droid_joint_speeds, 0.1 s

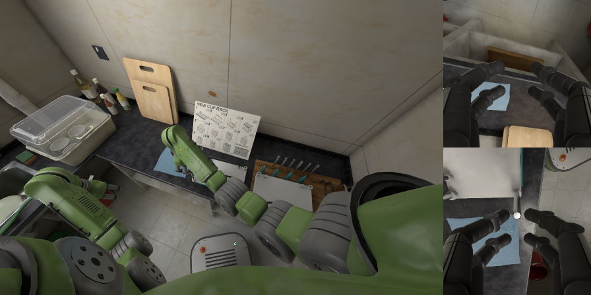R joints -37 20 29 57 129 136 12, 491 111 169, 0 0 -100, -90 43 0, 18, tips 19 -17 147, 18 17 147, -18 17 147, -18 -16 146. L joints 44 -10 40 93 126 156 -30, 397 436 205, 22 -6 -97, 26 96 0, 32, tips 18 24 146, 18 -24 147, -18 -24 147, -18 24 147. Torso joints 800. Base. Camera 105 -9 858, 57 -9 -81, -16 -99 0

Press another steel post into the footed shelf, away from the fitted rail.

[0.00, 0.02, 0.04, -0.02, -0.05, 0.07, -0.06, 0.86, 0.000, 0.000, 0.000, 0.000, 0.000, 0.000, 0.000, 0.000, 0.000, 0.000, 0.000, 0.000, 0.00, 0.00, 0.00, 0.00, 0.00, 0.00, 0.00, 0.75, 0.000, 0.000, 0.000, 0.000, 0.000, 0.000, 0.000, 0.000, 0.000, 0.000, 0.000, 0.000, 0.000, 0.000, 0.000, 0.00]
